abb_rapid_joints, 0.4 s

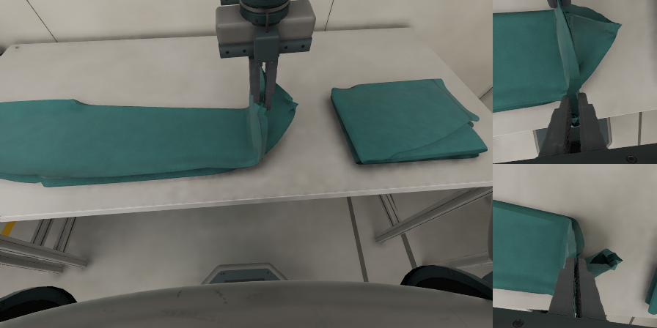R joints 117 16 -108 87 -60 87 65, 600 -52 193, -8 -4 -100, 0 -100 4, 4. L joints 122 12 -100 113 114 -74 97, 458 -53 194, 7 -4 -100, 1 -100 4, 11. Torso joints 582. Base. Head -3 57. Camera 125 -7 493, 54 -2 -84, -5 -100 0
T_ROB_R: MoveAbsJ [117.3,16.3,-107.6,87.1,-60.3,87.2,64.7], vmax, fine, tool0;
T_ROB_R: g_MoveTo 4.1;
T_ROB_L: MoveAbsJ [121.9,11.5,-99.6,112.8,113.6,-74.3,97.1], vmax, fine, tool0;
T_ROB_L: g_MoveTo 10.6;
Set_torso [581.6];
Set_base [0.0,0.0,0.0];
Set_head [-2.8,57.3];

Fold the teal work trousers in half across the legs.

T_ROB_R: MoveAbsJ [117.3,16.3,-107.7,87.1,-60.3,87.3,64.6], vmax, fine, tool0;
T_ROB_R: g_MoveTo 1.2;
T_ROB_L: MoveAbsJ [121.8,11.5,-99.6,112.7,113.6,-74.2,97.0], vmax, fine, tool0;
T_ROB_L: g_MoveTo 5.8;
Set_base [-2.7,105.1,-0.1];
Set_head [-3.0,57.2];
